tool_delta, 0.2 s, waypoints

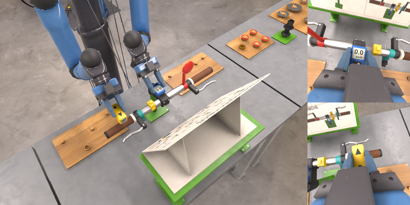R -184 730 528, 38 72 -58, -81 -4 -58, 33. L -31 754 664, 42 71 -57, -81 0 -59, 43. Base. Camera 973, -5 79 61, 100 6 0

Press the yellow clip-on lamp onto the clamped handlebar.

R500500499500500500467 L503500497501499501515 B500500500
